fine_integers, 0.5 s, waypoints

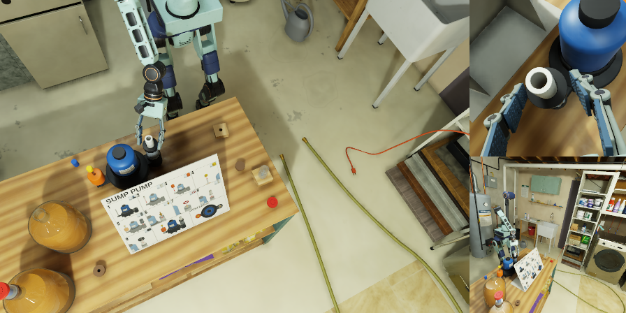R 554 -347 174, 46 -35 -82, -60 -80 0, 67. Base. Camera 1186 -387 1388, -34 24 -91, 42 90 8
55357,-34676,17403,26767,-8954,8508,6711,0,0,0

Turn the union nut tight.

55869,-34816,17215,29889,-9906,-48,6712,9,-11,3
